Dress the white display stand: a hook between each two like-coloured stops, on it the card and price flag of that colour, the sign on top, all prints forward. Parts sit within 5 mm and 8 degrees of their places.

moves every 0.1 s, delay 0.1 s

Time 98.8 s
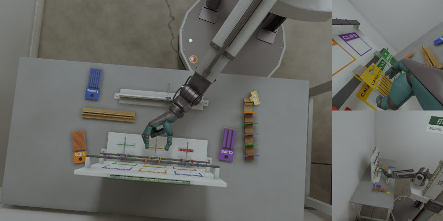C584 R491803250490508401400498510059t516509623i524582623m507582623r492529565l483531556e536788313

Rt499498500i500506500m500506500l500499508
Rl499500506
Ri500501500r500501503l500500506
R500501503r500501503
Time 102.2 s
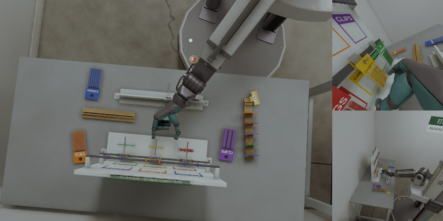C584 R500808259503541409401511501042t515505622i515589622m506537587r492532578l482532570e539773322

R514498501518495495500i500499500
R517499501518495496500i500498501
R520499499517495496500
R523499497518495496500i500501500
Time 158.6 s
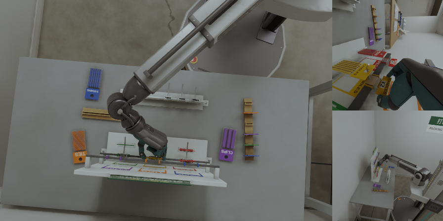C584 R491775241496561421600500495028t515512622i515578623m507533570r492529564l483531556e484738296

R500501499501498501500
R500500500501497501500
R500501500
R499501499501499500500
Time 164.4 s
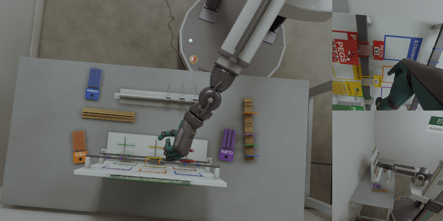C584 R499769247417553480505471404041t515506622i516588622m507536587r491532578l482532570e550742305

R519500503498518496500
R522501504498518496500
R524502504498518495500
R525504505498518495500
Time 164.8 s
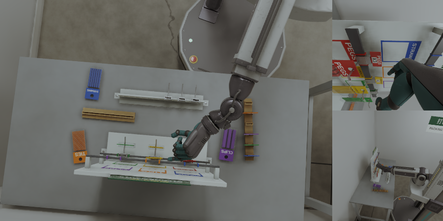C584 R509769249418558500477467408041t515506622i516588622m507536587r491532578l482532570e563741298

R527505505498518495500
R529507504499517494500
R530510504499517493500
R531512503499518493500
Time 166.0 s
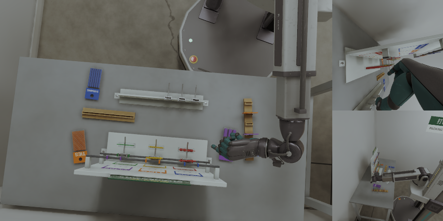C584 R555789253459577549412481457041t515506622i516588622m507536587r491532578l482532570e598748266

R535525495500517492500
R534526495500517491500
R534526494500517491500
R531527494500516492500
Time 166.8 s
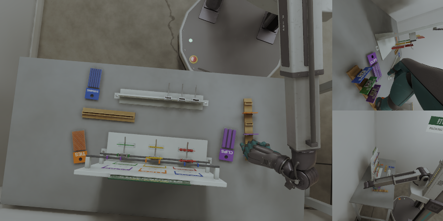C584 R583810250498582558400499499041t515506622i516588622m507536587r491532578l482532570e608761248

R499503499
hold
hold
hold
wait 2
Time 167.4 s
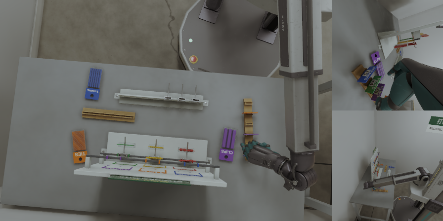C584 R583812249500582558400500499041t515506622i516588622m507536587r491532578l482532570e608762248

R498500500
hold
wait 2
R499506500500501500500
R499513499
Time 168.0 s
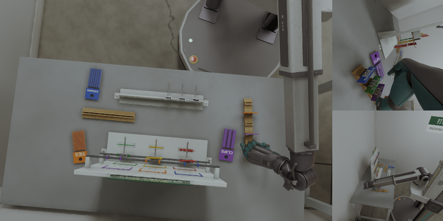C584 R583812249500582558400500500041t515506622i516588622m507536587r491532578l482532570e608763248

R499515499
R499514499i500492501
R499513500t500504500i500489501
R499511500i500492500
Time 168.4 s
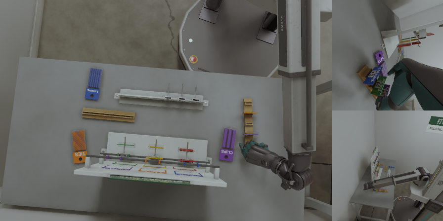C584 R582818249500582558400500500039t515507622i516584623m507536587r491532578l482532570e608768247

R499506500i500498500
Rt499500500i499504500
Rt500502500i500499500r500499499l501500500
Rt500508499i500491499m500499496r500499496l501500497
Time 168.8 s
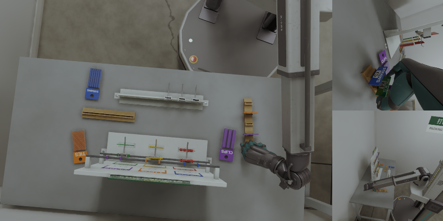C584 R582821249500582558400500500034t515509622i515581623m507536587r491532578l482532570e608770247

Rt501512499i501486500m500498496l502499496
Rm500498496r500499496l502499496
Rt501514498i501486499m500498496r500499496l502500496
R499495500m500498496r500499496l501500496
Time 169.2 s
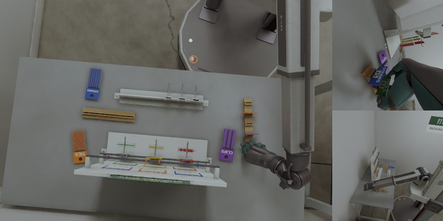C584 R582821249500582558400500500030t515511622i515577623m507534582r491531574l483531565e608770247

R499488500m500499496r500499496l501499496
R497482500500497499500m500499496r500499496l501499496
R493479501499494499500m500499496r500499496l501500496
R488478502499490498500t500512498m500499496r500499496
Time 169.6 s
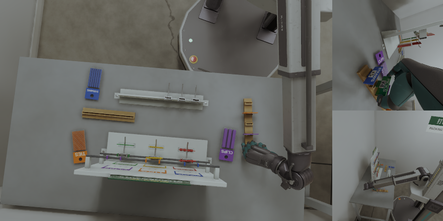C584 R582815249499582557400501497028t515513622i515578623m507533577r491529570l484530560e607763249

R483478502500485496500m500499496r500500496
R481480502500483496500m500500496r500500496l500500499
R480482502500482496500
R479484502500482497500m500501498r500500496
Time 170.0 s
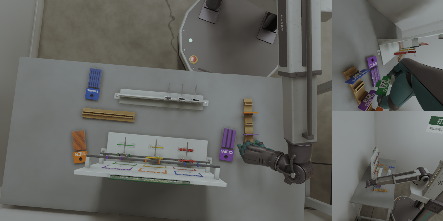C584 R574805250490583556403506475028t515513622i515578623m507532572r492529566l484531557e602753258

R479485502500482497500
R479484502499482496500
R478484502499482496500
R478485501500482496500
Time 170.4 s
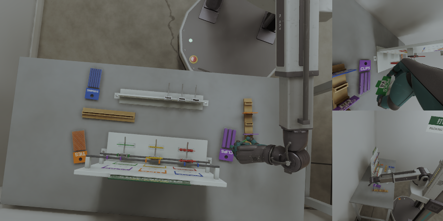C584 R565798251480584551415511449028t515513622i515578623m507533571r492529565l483531556e595745268

R478485501500483496500
R478485502499483497500
R477486502499482497500
R477486502499482496500
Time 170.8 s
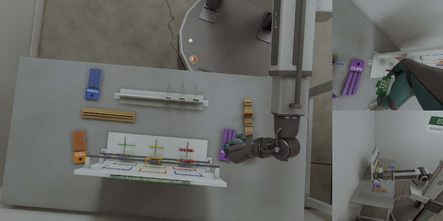C584 R555792251472585544432515428028t515513622i515578623m507533571r492529565l483531556e585738277

R478485502499482496500
R477485502500482497500
R477486503500482497500
R477487503500482497500
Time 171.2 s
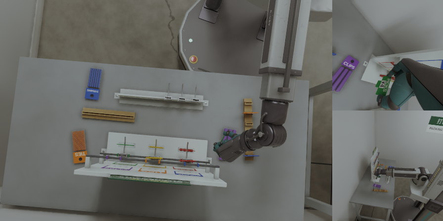C584 R545785252465587535455518412028t515513622i515578623m507533571r492529565l483531556e574731286

R477487503500483497500
R476488503500483497500t499512498m500500499
R476489503500482498500
R476489503500481498500
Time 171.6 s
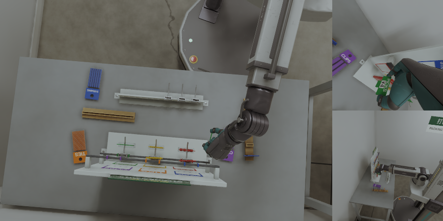C584 R535779253461588525481519404028t515513622i515578623m507533570r492529565l483531556e562726292

R475489502499482498500
R474489501499482499500
R474490501499482500500
R473491501498482500500
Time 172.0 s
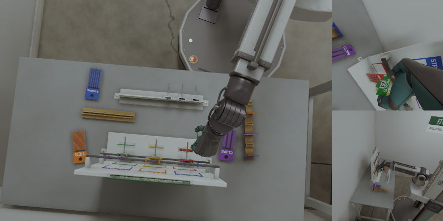C584 R524774254457589513509518402028t514513622i515578623m507533570r492529565l483531556e549722297

R472491501497482500500
R471492501497482500500
R471493501497482501500
R471495501497482501500
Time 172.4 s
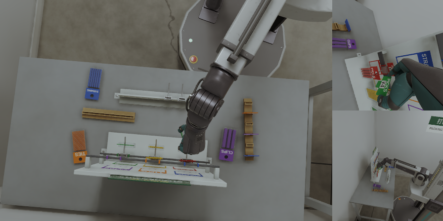C584 R512771254455589497535514407028t514513622i515578623m507533570r492529565l483531556e533720301

R471496501497482501500
R471497501497482500500
R472498501496482500500
R473499500495482500500
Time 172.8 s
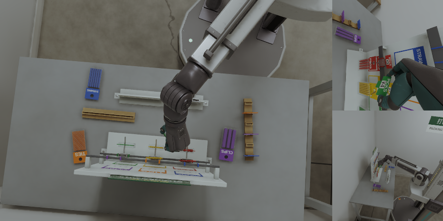C584 R500769254457588480559510420028t514513622i515578623m507533570r492529565l483531556e516720303

R473499499495483501500
R473499498495483501500
R474499497495483500500
R474499495495483500500
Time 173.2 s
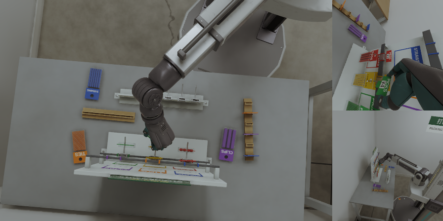C584 R488768253464586463578505438028t514513622i515578623m507533570r492529565l483531556e498722303

R474499494495482500500
R474499493495482500500
R474500492496483501500
R473501491496483501500
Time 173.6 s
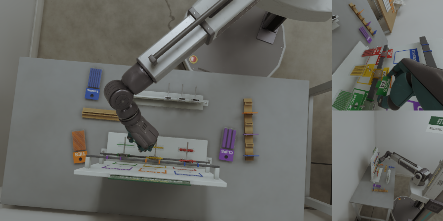C584 R477767251476582448592502461028t514513622i515578623m507533570r492529565l483531556e480723299

R474501489496483500500t502512498
R475503488496484499500
R478506488497486499500
R485508489498490500500
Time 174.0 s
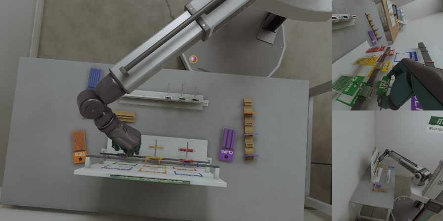C584 R466768246491578439599500485028t515513622i515578623m507533570r492529565l483531556e461726291

R493509492499495500500
R498506495500498500500
hold
hold
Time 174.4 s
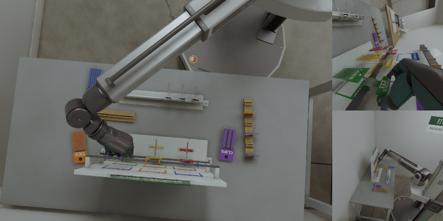C584 R463771243496578437600500493028t515512622i515578623m507533570r492529565l483531556e458729288

R500500500
hold
hold
Rt500512498
R501500499
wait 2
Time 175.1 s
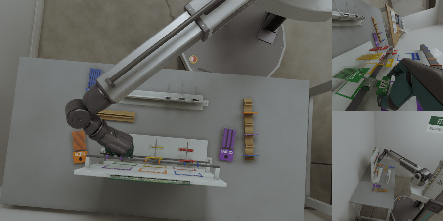C584 R464771243495578437600500493028t515512622i515578623m507533570r492529565l483531556e458729288

hold
R499500500499500500500
R499501500
R499504500499500500500
R500506500
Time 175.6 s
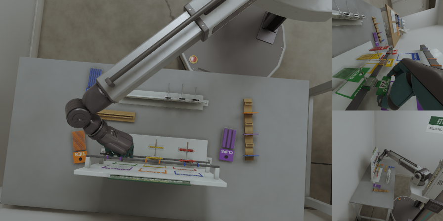C584 R463772243495577436600500493028t515512622i515578623m507533570r492529565l483531556e458730288

R500505500
R500504499
hold
hold
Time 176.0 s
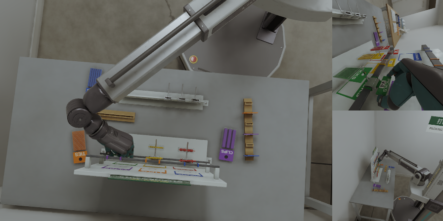C584 R463773243495577436600500493028t515512622i515578623m507533570r492529565l483531556e458731289

Rt499512498
hold
R500500500500499501500
R500501500
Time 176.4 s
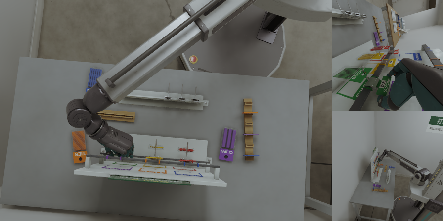C584 R463774243495577436600501493028t514513622i515578623m507533570r492529565l483531556e458731288

R500503499500498500500
R500504499500498500500
R500503499501498501500t500509499i501489500
R500502500t500503500i500496500r500500499l500500501
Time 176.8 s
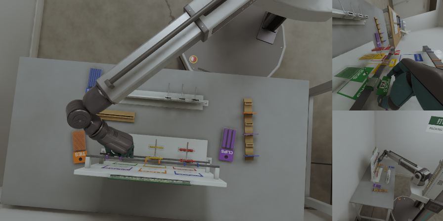C584 R463775243496577436600501496028t514513622i515579623m507533570r492529565l483531556e458732288

Rt500499500i500499500r499500500l499500500
Ri500501500r499500500l501500500
Rt500499500r500500499l501500500
Ri500501500r501500500
Rt500497500i500503500
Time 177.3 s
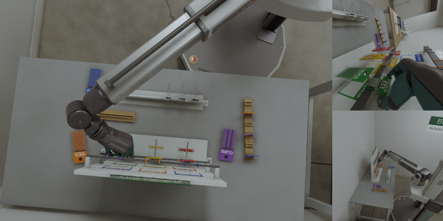C584 R463775243496577437600502496031t514511622i514580623m507533570r492529565l483531556e457732287

Rt501494499i501507499m500500504r500500503l500500502
Rt501496499m500501507r499501505l499500509
Rm500502509r499501505l499500507
Rt501501500i500502500m500503509l500501509
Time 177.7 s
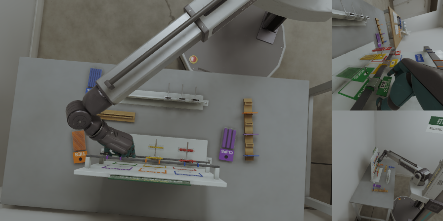C584 R463775243496577437600502496039t514506622i515587623m507533575r492529569l482530561e457732287

Rm499503508r500501503l500501506
Rm499502507r500501503l500502505
Rr500501503l500502504
Rr500501503l500501502
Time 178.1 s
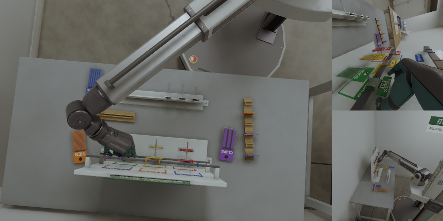C584 R463775243496577437600502496041t515507622i515588622m506536586r491531576l482532568e457732287

R500499500m500500501l500501502
R501496504
R502493509r500500501
R506490514
R513489516499501500500i500499500l501500501
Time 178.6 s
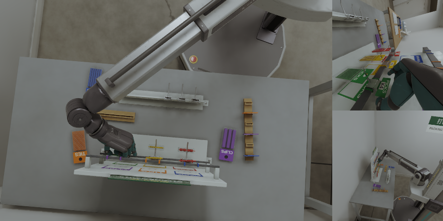C584 R464773246496577437600502496041t515507622i515588622m506536586r491531578l481533570e459730291

R527492512t500504500i500495500
R541496506499502501500t500508500i500492500
R548499501499502501500t500510500i500490500
R550501499499502500500t500508500i500492500
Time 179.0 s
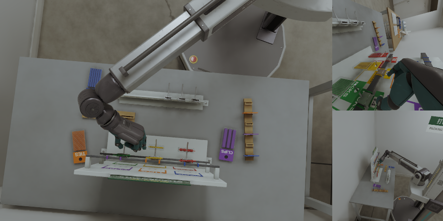C584 R478770250494576435600503493032t515512622i515582622m506536586r491531578l482533570e476728297

R550503498499502500500t500505500
R551504497499502500500t500498500
R551504496499502500500t500498500i500493500m500499499r500499498l500499499
R550504496498502501500t500496500i499500500m500500501r500500499l500500501
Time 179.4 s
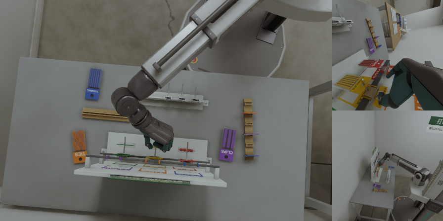C584 R500771249491575434599503490025t515516622i516575623m506536586r491531578l482533570e498729299

R549506495498502501500t500502500m500500501
R549508495498502500500t500501500i500502500
R548511495498503500500t500506499i500495500m500500498r500500499l501500499
R547516495499503499500t500501500i500501500m500501500r499500500l501500500
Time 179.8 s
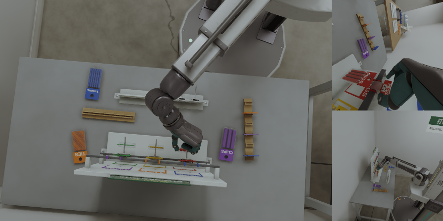C584 R522774247487573433599504486024t515516622i515575623m506536587r491531578l482532570e520732301

R545521494499503499500r499500500
R542526493498503499500t500501500m500500501r500499500l500500501
R537532493498503499500r501500500
R533536493499502499500
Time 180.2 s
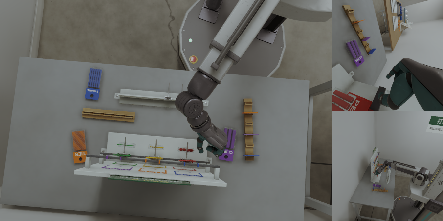C584 R542784244484571432598503481023t515518622i515575623m506537587r491531579l482532570e537742301

R530534495499502499500
R526529499499503499500
R520519502
R513508503r499500499
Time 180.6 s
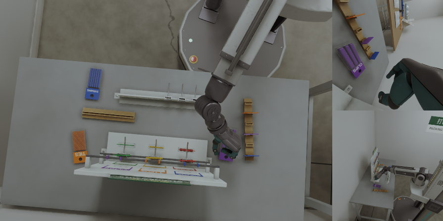C584 R555798242482571431597502477022t515519622i515576623m506536587r492531579l482532570e547752302

R506503502
hold
hold
R499500500500501500500
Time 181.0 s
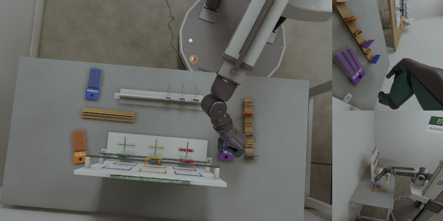C584 R557799243483571431597501477022t515519622i515576623m506536587r491532578l482532570e549753302

hold
hold
R499500499
B499496500
B497488500
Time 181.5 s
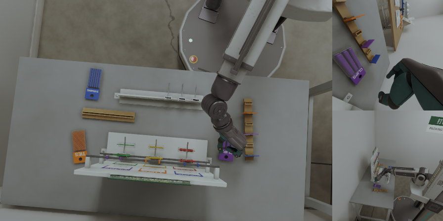C584 R557799243482571432597502476022t515519622i515576623m506536587r491532578l482532570e548753303

B495478500
B493470500
B491463500
B489456500
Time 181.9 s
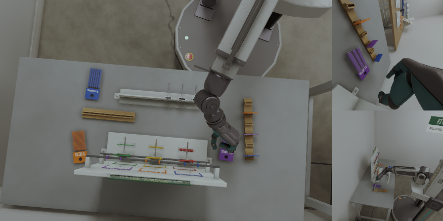C584 R548799249482571432597502476022t515519622i515576623m506536587r491532578l482532570e538753310

B488450501
B487445501
B486442500
B485440500
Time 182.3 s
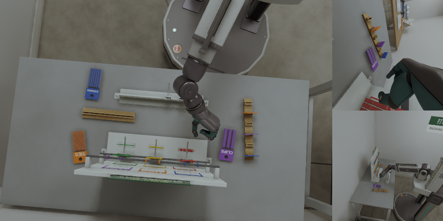C584 R529799262482571432597502476022t515519622i515576623m506536587r491532578l482532570e518753324

B485439501
B486439501
B486442500
B487445500
